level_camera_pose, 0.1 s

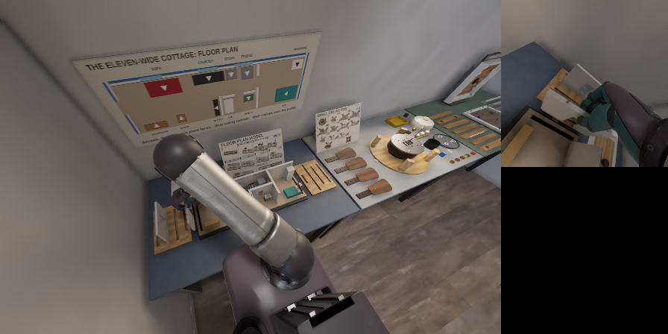R -318 770 359, 1 100 5, -93 3 -38, 6, tips 13 33 126, 20 55 125, 3 54 124, -10 40 66, -21 39 60. Base. Camera 944, 0 78 62, 100 0 0
R421693340501600505407503462006t500500500i500500500m500500500r500500500l500500500 B500500500

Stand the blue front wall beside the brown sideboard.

R422693340502600505408504462000t504530488i499485494m502488493
